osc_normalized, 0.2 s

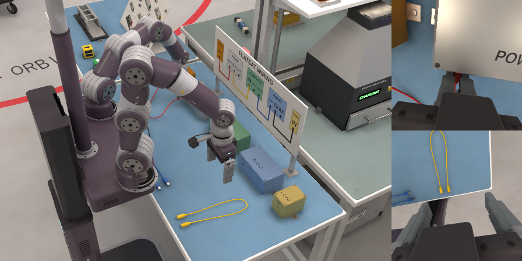R 290 -316 317, 0 0 -100, 0 -100 0, 94. L 481 384 47, 0 0 -100, 3 -100 0, 12. Base. Camera -223 -1150 1349, 34 66 -67, 90 -44 1

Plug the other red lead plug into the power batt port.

[0.000, 0.000, 0.000, 0.000, 0.000, 0.000, -1.00, 0.031, 0.002, 0.001, 0.000, 0.000, 0.000, 0.99, 0.000, 0.000, 0.000]
